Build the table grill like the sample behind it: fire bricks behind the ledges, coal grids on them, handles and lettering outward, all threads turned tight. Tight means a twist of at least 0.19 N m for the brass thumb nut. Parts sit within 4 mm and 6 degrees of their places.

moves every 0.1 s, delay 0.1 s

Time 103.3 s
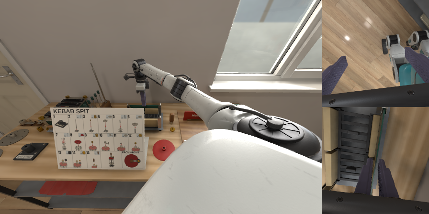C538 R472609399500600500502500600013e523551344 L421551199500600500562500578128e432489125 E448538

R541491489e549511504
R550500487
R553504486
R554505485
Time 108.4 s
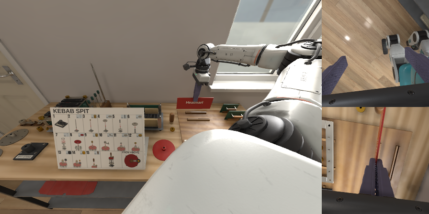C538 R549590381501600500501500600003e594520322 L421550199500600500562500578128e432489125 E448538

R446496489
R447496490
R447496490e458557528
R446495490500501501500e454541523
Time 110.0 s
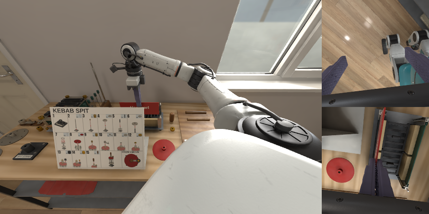C538 R470588366500600500502500600003e539542347 L421550199500600500562500578128e432489125 E448538

hold
R501505500500500502500
R501512500500500504500
R501513500500500503500
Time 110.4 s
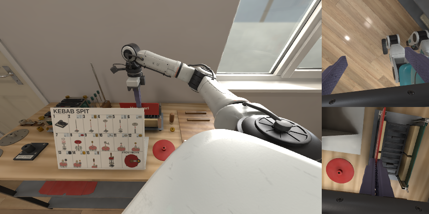C538 R470590367499600500502500600003e541543347 L421551199500600500562500578128e432489125 E448538

R501511499
R502507500
R504504500
R503502500
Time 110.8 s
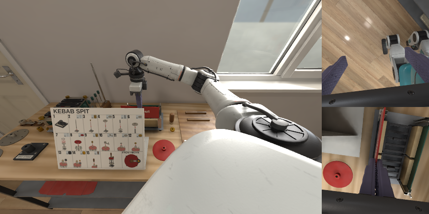C538 R471595367496600500502500600003e544545347 L421551199500600500562500578128e432489125 E448538

R501502500500500498500
R500504500500500496500
R499505500500500496500
R500505500
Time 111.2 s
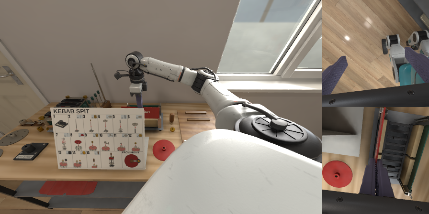C538 R471596367498600500502500600003e543545347 L421551199500600500562500578128e432489125 E448538

R500504500500500499500
hold
hold
hold
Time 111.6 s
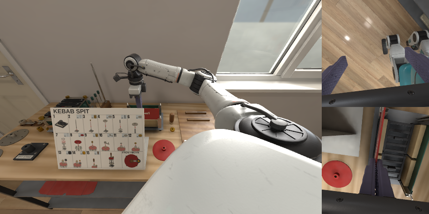C538 R471598367500600500502500600003e542546347 L421551199500600500562500578128e432489125 E448538

hold
hold
R500504500
R500510500
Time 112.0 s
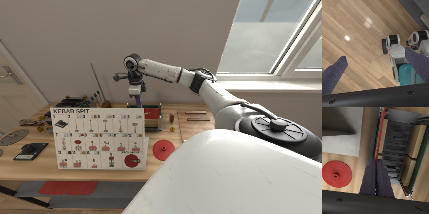C538 R471599367500600500502500600003e542546347 L421551199500600500562500578128e432489125 E448538

R500517499
R500522499
R501525500500500499500
R501525500
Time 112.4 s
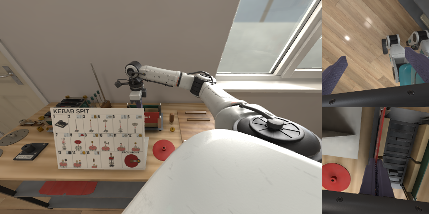C538 R470609367500600500502500600003e542550347 L421551199500600500562500578128e432489125 E448538

R501521500
R501516500
R501510499
R501504500
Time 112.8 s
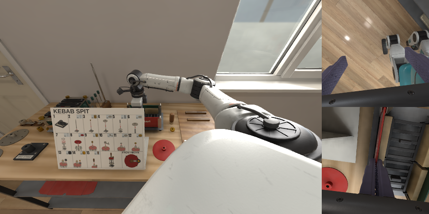C538 R471616366500600500502500600003e543552346 L421551199500600500562500578128e432489125 E448538

R501501500
hold
hold
R501500500500500499510
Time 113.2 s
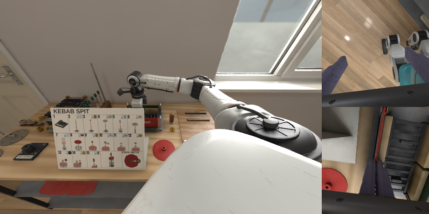C538 R471617367500600500502500600003e543552346 L421551199500600500562500578128e432490125 E448538

hold
hold
hold
hold
hold
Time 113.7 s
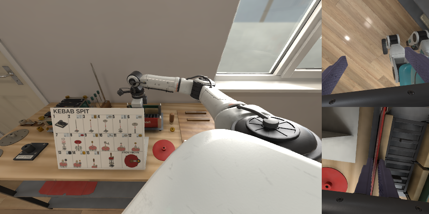C538 R471617367501600500502500600013e543552346 L421551199500600500562500578128e432490125 E448538

R499497500
R499492500
R500482500
R502470500
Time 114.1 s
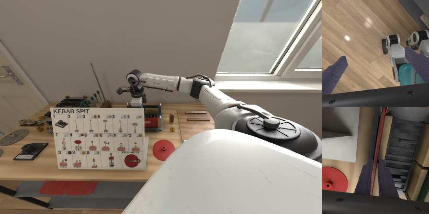C538 R471613367501600500502500600013e542551346 L421551199500600500562500578128e432489125 E448538

R512468500500500500506
R526476501
R540487503500500500500
R549496504
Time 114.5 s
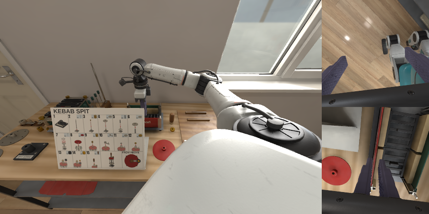C538 R478603367501600501502499600019e547548347 L421551199500600500562500578128e432489125 E448538

R554501504
R555502504
R555503503
R554503503
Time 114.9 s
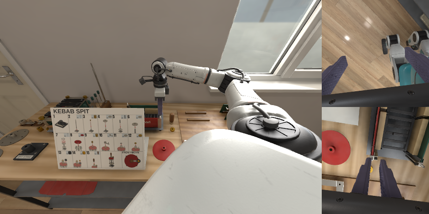C538 R505603369500600501502499600019e574542340 L421551199500600500562500578128e432490125 E448538

R554502504
R555502504
R555502504
R554502504e532484471
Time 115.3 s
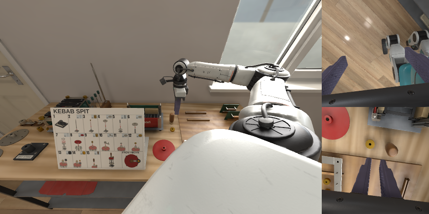C538 R526604370501600501502499600019e588536331 L421551199500600500562500578128e432490125 E448538

R554502504e528487471
R554502504e525489471
R555502504
R555503503
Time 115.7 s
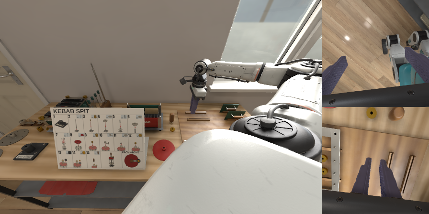C538 R553605372500600500502500600019e602528315 L421550199500600500562500578128e432489125 E448538

R554503503
R554502504
R555502504
R555502504
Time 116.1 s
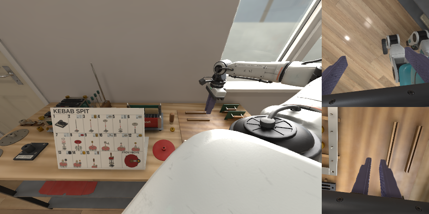C538 R575606373500600500502500600019e607525307 L421551199500600500562500578128e432489125 E448538

R554502504e507502487
R554502504
R555502504
R555502504
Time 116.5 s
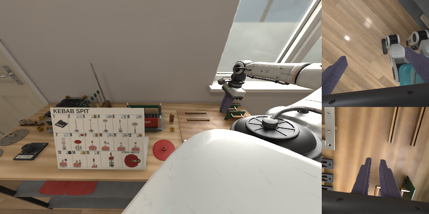C538 R599607374500600500502500600019e610525301 L421550199500600500562500578128e432489125 E448538

R554502504
R553503504
R545502503
R533501503
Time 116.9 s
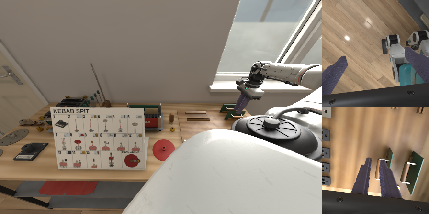C538 R622608375500600500502500600019e610527302 L421550199500600500562500578128e432489125 E448538

R520501502
R508501501
R502500500
hold
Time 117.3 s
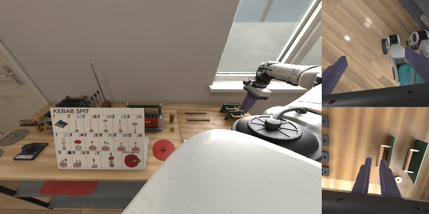C538 R630608376500600500502500600019e609528305 L421550199500600500562500578128e432489125 E448538

hold
R500500506
R500500513
R500502520
R500506523500500501500
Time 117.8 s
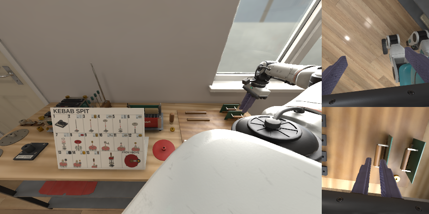C538 R630608380501600500502500600019e606530310 L421550199500600500562500578128e432489125 E448538

R500515518
R500522511
R501523505
R500520502
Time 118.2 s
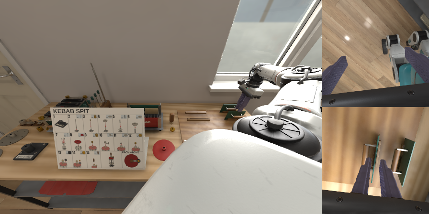C538 R630614386499600500502500600019e601534318 L421550199500600500562500578128e432489125 E448538

R500514500
R500507500
R500503500
R500501500
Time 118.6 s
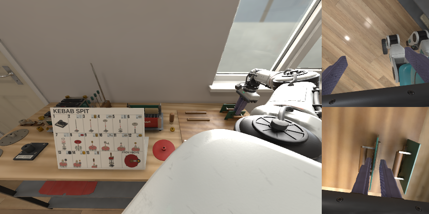C538 R630620386500600500502500600019e600537319 L421550199500600500562500578128e432489125 E448538

hold
R500500500500500500481
hold
hold
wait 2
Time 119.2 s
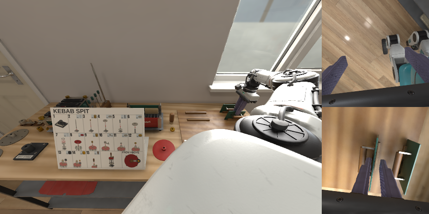C538 R630621387500600500502500600019e600537319 L421550199500600500562500578128e432489125 E448538

hold
hold
hold
R501496500
R500491500
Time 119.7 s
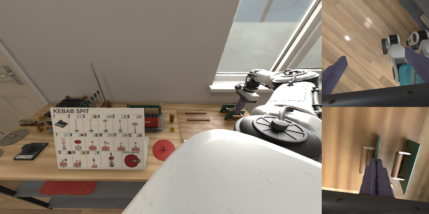C538 R630620387500600500502500600002e600537319 L421550199500600500562500578128e432489125 E448538

R500482500
R500473500e505495493
R500462500
R499454499500501500500
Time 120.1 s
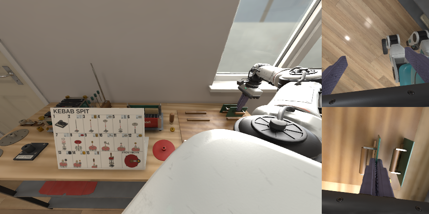C538 R630611387500600500502500600002e601535318 L421551199500600500562500578128e432490125 E448538

R495455499500505500500
R488462501500510500500
R477476502500519500500
R468488502500528500500
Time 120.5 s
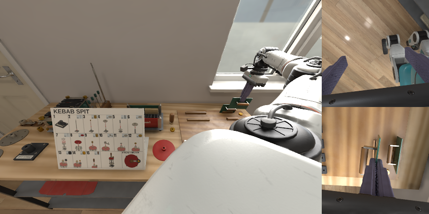C538 R624593387500600500519500598002e603528315 L421551199500600500562500578128e432489125 E448538

R465494502500532500500
R463496502500533501500
R463496502500534501500e500499499
R463496502500534501500
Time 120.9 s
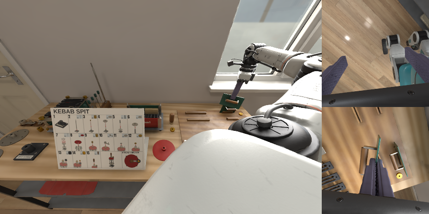C538 R609590388501600500563499578002e603525313 L421551199500600500562500578128e432489125 E448538

R462496502500534501500
R462495502500534501500
R463495502500534500500
R463496502500534500500
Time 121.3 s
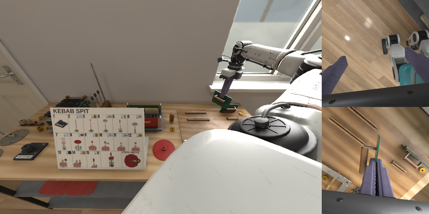C538 R592588389501600500593499536002e602524315 L421550199500600500562500578128e432489125 E448538

R463496502500534501500e494505510
R463496502500534501500
R463496503500534500500
R463496502500533500500
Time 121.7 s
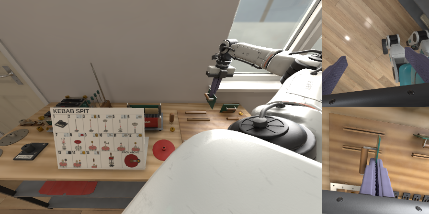C538 R578587390500600500600500492002e600525318 L421550199500600500562500578128e432489125 E448538

R464495503500533500500
R466495502500532501500
R473497502500525501500
R482498501500517500500
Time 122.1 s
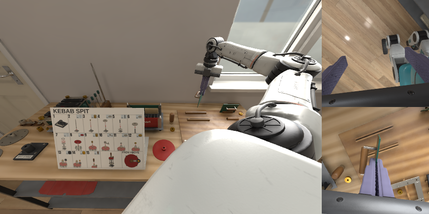C538 R563585391500600500585500447002e595528324 L421550199500600500562500578128e432489125 E448538

R491498500500509500500
R497499500
hold
hold
B500500501
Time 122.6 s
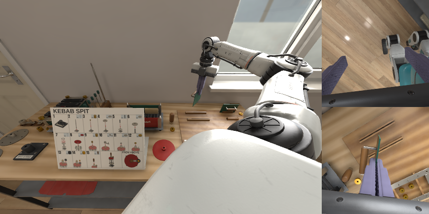C538 R559585392500600500578499438002e593530326 L421550199500600500562500578128e432489125 E448538

B500500507
B500500517
B500500530
R499499500 L500500499 B500500543
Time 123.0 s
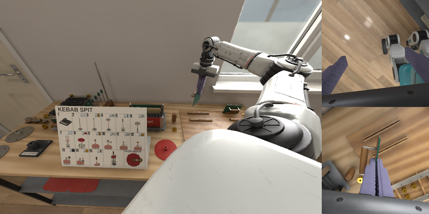C538 R559585392500600500578500438002e594530325 L421550199500600500562500578128e431489126 E448538

R498499500 B500500553
B500500561
B500500568
R499499500 L500500499 B500500572
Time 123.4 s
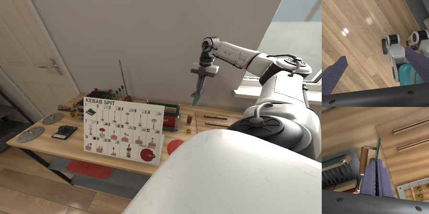C538 R559585392500600500578499438002e596530324 L421550198500600500562500578128e430490127 E448538

B500500574
B500500575
B500500573
B500500568
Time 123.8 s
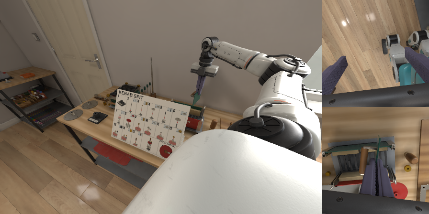C538 R558585392500600499578499438002e596530324 L421550198500600500562500578128e430490126 E448538

B500500561
B500500553
R501500500 B500500543
B500500531
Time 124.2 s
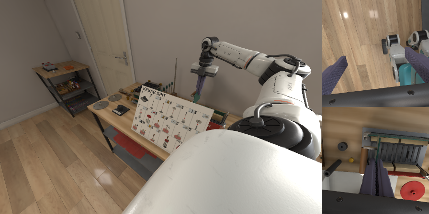C538 R558585392501600500578499438002e594530325 L421550198500600500562500578128e431490126 E448538

R501499499 L500500501 B500500519
R501499499
R502499500
hold
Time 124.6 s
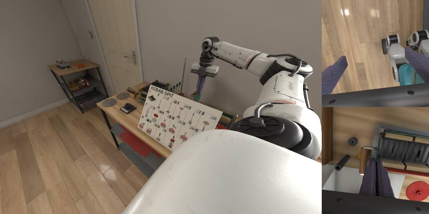C538 R559585392501600500578499438002e593530326 L421550199500600500562500578128e432490124 E448538

hold
hold
R502506499
R504513498501501500500
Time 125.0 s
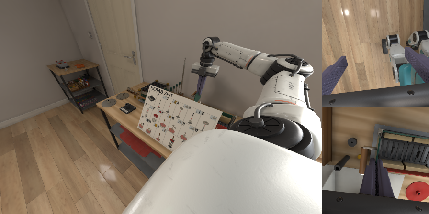C538 R559586392500600500578500438002e593529326 L421550199500600500562500578128e432489125 E448538

R504514498503501498500
R502512498505501496500
R500511498505500497500
R499509499503500498500
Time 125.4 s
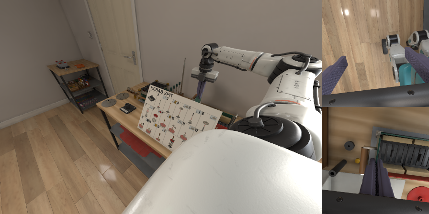C538 R560592391504600505578500437002e596527323 L421550199500600500562500578128e432489125 E448538

R499508499
R499506499
R498503498
R498501498499500501500
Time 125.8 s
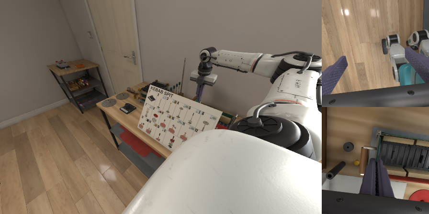C538 R560595390505600506578500437002e596526322 L421550199500600500562500578128e432489125 E448538

R500502499498500502500
R501503501497500503500
R501503502496500503500
R501504502496500503500
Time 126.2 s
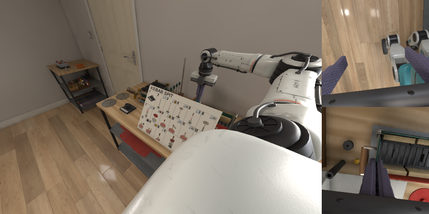C538 R560597391502600502577500437002e595527323 L421550199500600500562500578128e432489125 E448538

R501504501
R501503501
hold
hold
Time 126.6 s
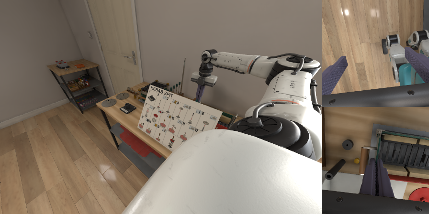C538 R561598391500600500578500437002e595528324 L421550199500600500562500578128e432489125 E448538

R500500500
hold
R500500500
R500504500
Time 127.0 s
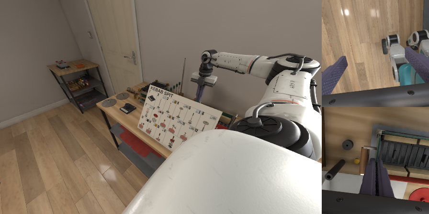C538 R561598391500600500578500437002e595528324 L421550199500600500562500578128e432489125 E448538

R500510500
R500517500
R500523500
R500526499
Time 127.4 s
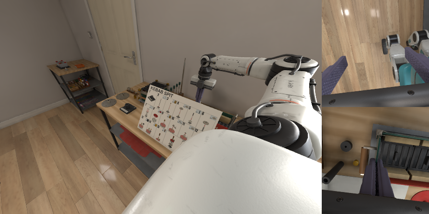C538 R561604391500600500577500437002e594528324 L421550199500600500562500578128e432489125 E448538

R500525499
R500521500
R501516501
R501509500
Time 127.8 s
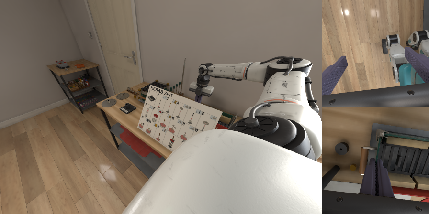C538 R561615391500600500578500437002e593529326 L421550199500600500562500578128e432489125 E448538

R500504499
hold
R500500500
hold
hold
R500500500500500500510
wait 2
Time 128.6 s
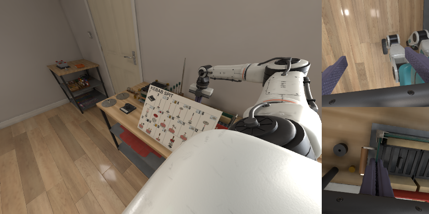C538 R561617391500600500577500437002e593530326 L421550199500600500562500578128e432489125 E448538

hold
hold
hold
R500498500
R500495500
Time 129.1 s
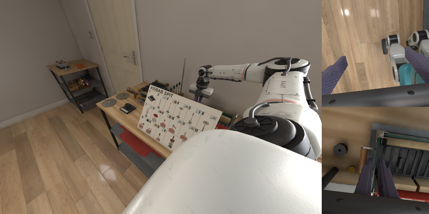C538 R561617391500600500577500437012e593530326 L421550199500600500562500578128e432489125 E448538

R500486500
R500474500
R503468501500503500500
R508471502500509500500
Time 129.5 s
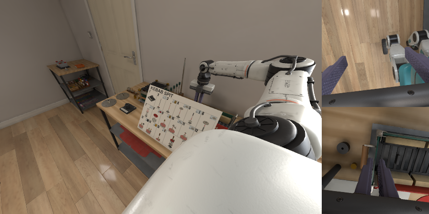C538 R561608391500600500577500436012e594529325 L421550199500600500562500578128e432489125 E448538

R513480503500516500506e504499496
R519490504500522500500
R519497504500522500500
R514500503500517500500
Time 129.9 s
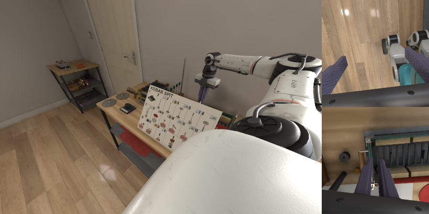C538 R568601393500600501555500416012e596527323 L421550199500600500562500578128e432490125 E448538

R508500502500510500500
hold
hold
hold
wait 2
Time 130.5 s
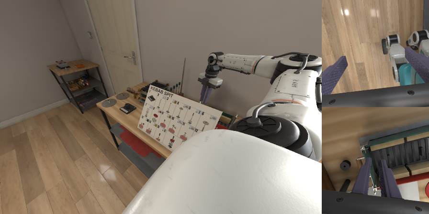C538 R570601393500600501547500412018e596527323 L421550199500600500562500578128e432490125 E448538

B497500501
B486500503
B472500506
B459500510
B449499512
